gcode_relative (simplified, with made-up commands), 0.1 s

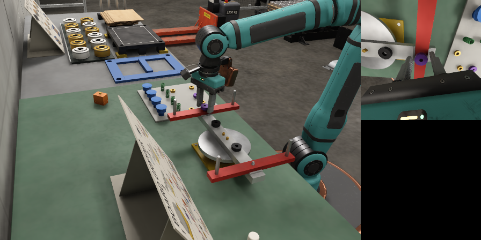R 497 -91 102, 0 0 -100, 31 -95 0, 42. Base. Camera 942 716 632, -34 -77 -54, -92 38 4

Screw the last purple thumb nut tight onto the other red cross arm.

G91 G1 X-0.6 Y-1.3 Z7.0 A0.0 B0.1 C1.0 S41.8
